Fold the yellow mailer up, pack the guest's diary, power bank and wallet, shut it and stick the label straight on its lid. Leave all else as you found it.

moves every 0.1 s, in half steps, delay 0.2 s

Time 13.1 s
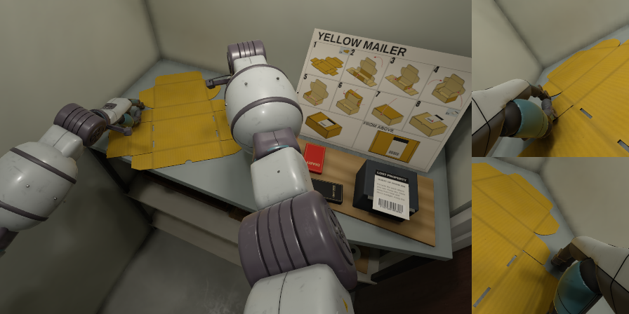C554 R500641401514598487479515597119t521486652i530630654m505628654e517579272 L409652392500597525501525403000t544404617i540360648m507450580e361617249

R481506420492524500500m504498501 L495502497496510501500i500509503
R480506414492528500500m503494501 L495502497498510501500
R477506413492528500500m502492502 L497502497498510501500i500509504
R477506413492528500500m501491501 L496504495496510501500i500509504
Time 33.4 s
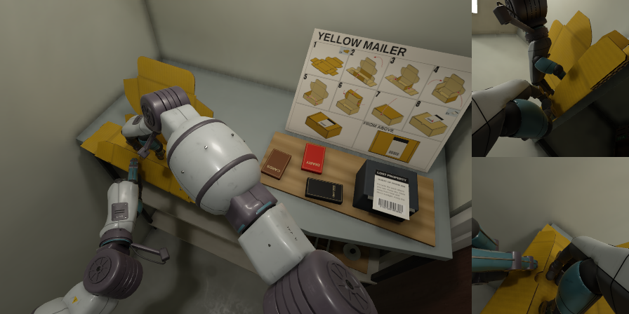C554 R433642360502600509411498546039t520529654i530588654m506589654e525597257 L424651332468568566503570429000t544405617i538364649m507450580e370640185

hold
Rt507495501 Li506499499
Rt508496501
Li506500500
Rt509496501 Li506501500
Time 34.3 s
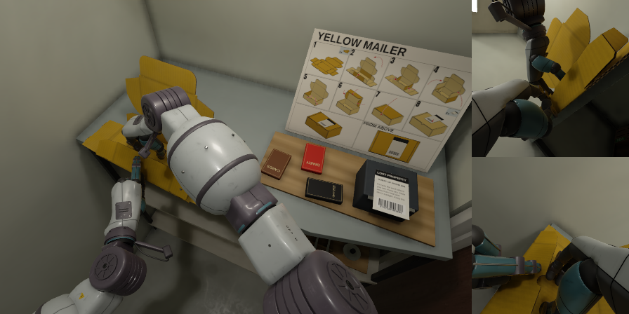C554 R434643360502600510411497546040t519528653i530588654m506589654e525597257 L424652333468568566504571429000t544405617i539361648m507450580e371641186

hold
Rt510496501 Li506503501
Rt509497501
Li506503501
Rt507498501 Li506503501
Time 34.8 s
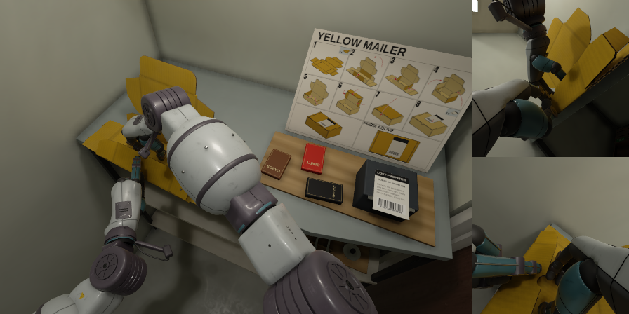C554 R434643360502600510411498546042t522526653i530588654m506589654e525597257 L424652333468568566504571430000t544405617i540362649m507450580e372641186

Rt506499501 Li506504501
hold
Rt505500501
hold
Rt504500500 Li506504501
Rt503501500 Li505505501
hold
Rt503501500 Li505505502
Rt502501500 Li505505502
Rt502502500
L503510503i505505502
Rt502502500 L495496485i505506502
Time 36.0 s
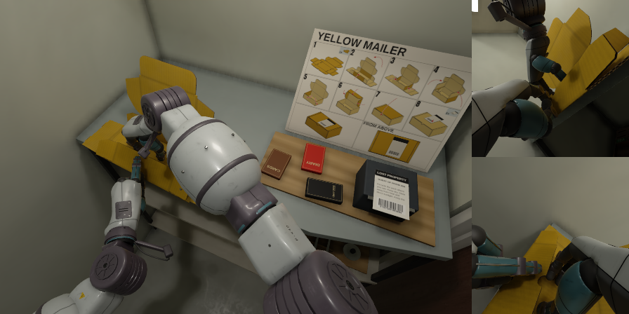C554 R434643360502600509411498546042t523526653i530588654m506589654e525597257 L424652333468568566504571430000t544405617i540363649m507450580e372641186

Rt501502500 L481476458
Rt501503500 L467466441490508501500i503504501e457492442
L456470440484516497500i502502500e430484442
Rt500503501 L452476448479524494500
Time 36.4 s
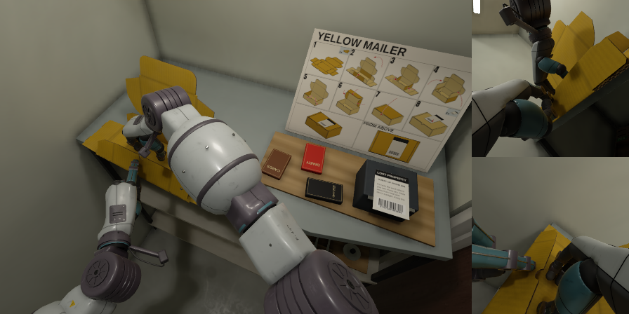C554 R434643360502600509411498546041t524527653i530588654m506589654e525597257 L422648328468568566503570429000t544405617i545368651m507450580e370640183

Rt500503501 L452480454479530492500i496497499
L465486469483524493500i495495499
Rt499503500 Li495496499
hold
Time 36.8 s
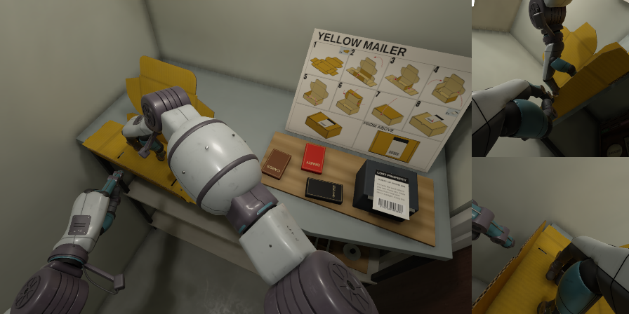C554 R434642360502600509411498546041t523527654i530588654m506589654e525597257 L413643317482577561493561421000t544405617i544367650m507450580e352635174

hold
Rt499504499
hold
hold
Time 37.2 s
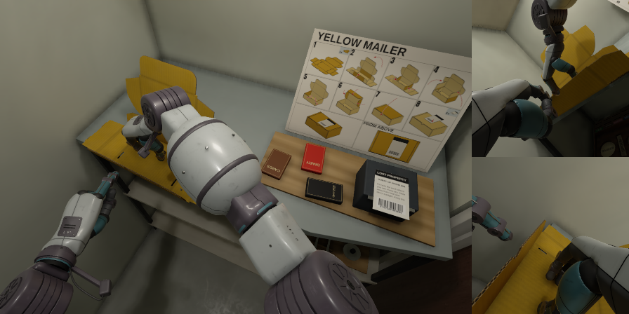C554 R434642359502600509411498546041t523527654i530588654m506589654e525597257 L413643316485579560492559420000t544405617i540364650m507450580e345633174

L497506503
hold
Rt498505499 L499506503
hold
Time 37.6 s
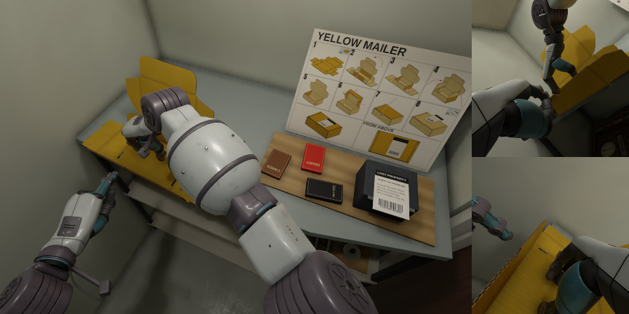C554 R434643359502600509411498546041t522527653i530588654m506589654e525597257 L412643316485579560492559420000t544405617i540364650m507450580e345633174

hold
Rt498505500
Lt500503503i498500500
Lt498520520i493501501m501499502
Lt490561538i490504503m501498506
Lt481592533i487507503m501496511
Lt483587515i491505502m501497509
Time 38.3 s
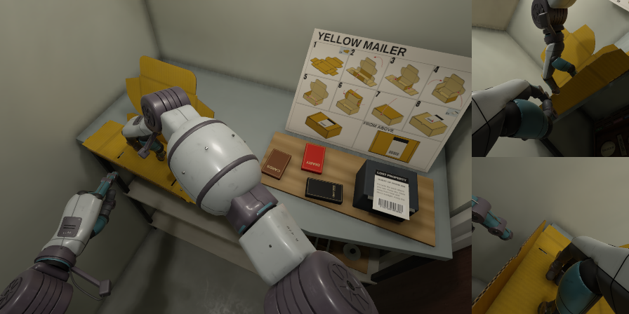C554 R434643359502600509411498546041t522527653i530588654m506589654e525597257 L412643316485579560492559420000t544409622i538364650m507450580e345633174

Rt498505499 Lt486552500i492503501m500498506
Lt493525495i495501500m500499503
Rt497506499 Lt496510497m500499502
hold
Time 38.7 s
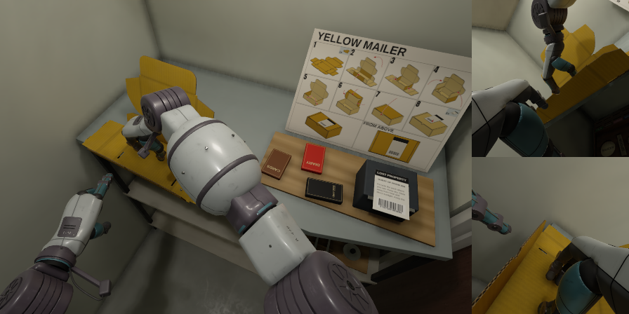C554 R434643359502600509411498546041t522527653i530588654m506589654e525597257 L412643316485579560492559420075t526504655i525370653m509447591e345633174

hold
L499470504486496509500t500496501i500505501
R503514503 L499440509474492517500t500491502i500510502e504504580
R513478502503508503500 L503434522467492523500t500488501i500513501
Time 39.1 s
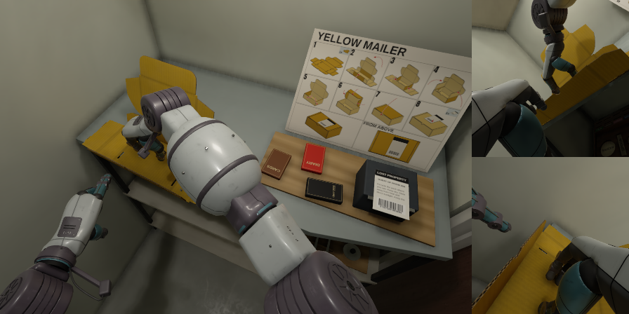C554 R434643359502600509411498546041t521527653i530588654m506589654e525597257 L412643316485579560492559420084t522513652i521371653m509446593e345633174

R525436499501518504500 L504460532465492523500t500487501i500512501
R544404486501524504500t501499500 L508470539465490523500t500489500i500511500
R556404470499528503500t502495500i500501500m500501500 L509472537465490523500t499489500i500510500
R565432461495532504500t502491500i500504500m500504500 L507476537465490523500t500489500i500511500
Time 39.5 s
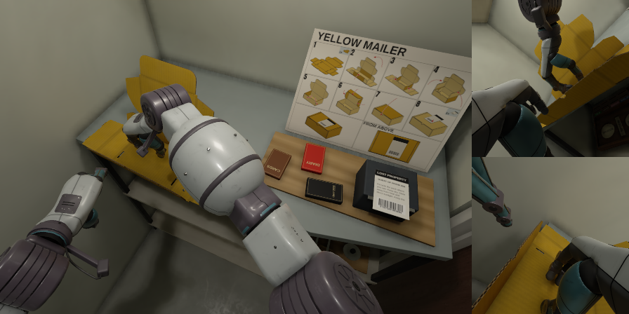C554 R436638360502600509414497551036t519532653i530588654m506589654e529597256 L412634319471586543489542410065t522501653i522385654m509446593e348634192

R563456461491534505500t501489500i500508500m500508500 L506478540465492523500t500490500i500505500
R564482463486534509500t501488500i500510500m500510500e552510465 L505480542467492521500t500497500i500504500e556482612
R562494464484536509500t500488500i500511500m500511500 L504480541469494520500t500498500i500502500
R563498461483536512500t500488500i500511500m500511500 L505482536471498520500i500503500
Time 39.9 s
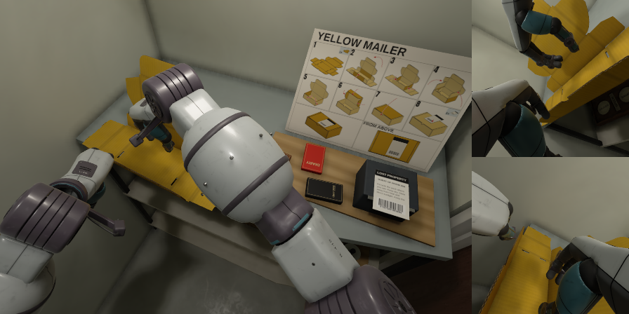C554 R448622353501600507427496568047t521525653i530592654m506593654e540597251 L413628325456587521490518402046t522488653i522397655m509446593e361634214

R561496460483536512500t500488500i500511500m500511500 L506484532476504516500t500494500i500508500m500500498
R563498460482536510500t500488500i500511500m500511500 L505488528480512510500t500499500i500501500m499500500
R561500460482536510500t500488500i500511500m500511500 L503494524483518507500t500499500i500498500m500500501
R561498460484536509500t500488500i500511500m500511500 L500498521488526502500i500496500m500500501
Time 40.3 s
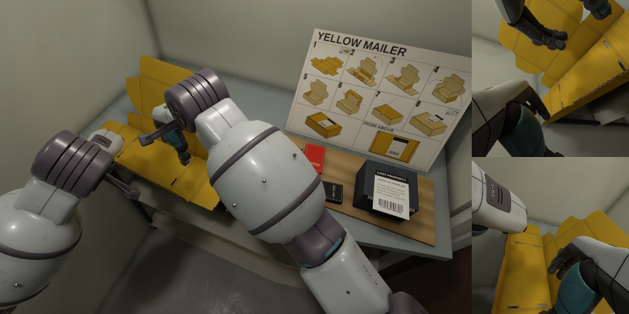C554 R460620345494600497446499584076t521510653i530606655m506606654e549600243 L413624332444583503490497401042t522486653i522400655m509446593e369629233

R560498463485536511500t501490501m500511500 L500500519491532499500
R558500465485536511500t501489500i500510500m500511500 L498502515494536495500
R553502469483536512500t500504500i500501500m500497500 L498502513494538494500
R544504480486534515500t500511500i500491500m500490500 L498504513495540491500
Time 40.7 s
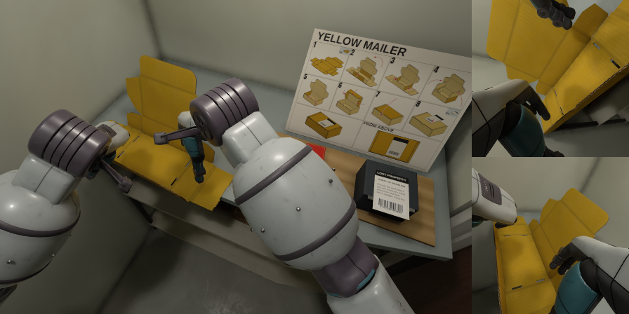C554 R472619337484598489469506595104t521495653i530620655m506620654e556603234 L414623337442581505474488404042t522485654i522399655m508446593e367626238

R535508491486534517500m500488500 L496504514495540491500
R525514505489534518500t500508499i500491499m500490500 L498506513496540493500
R516516512491534519500t500508500i500492500m500491500 L497502516496540493500
R511518515492532521500t500510500i500491500m500490500 L498502515495540491500
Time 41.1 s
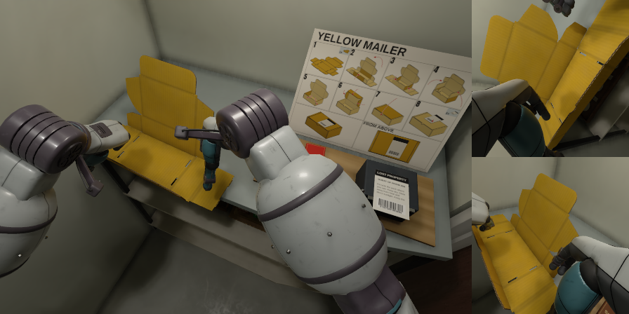C554 R481619332470594485492514599093t522501654i530615655m506615654e560606226 L414623340449584517449486415042t522485654i522399655m508446593e359624237

R510518518493532523500t500511500i500490500m500489500 L497502516495540491500
R508518519494534523500t500510500i500489500m500489500 L497504516495540491500
R509518516494534523500t500510500i500489500m500489500 L497510516496538493500
R509518516494534521500t500509500i500489500m500489500 L498532515496530495500
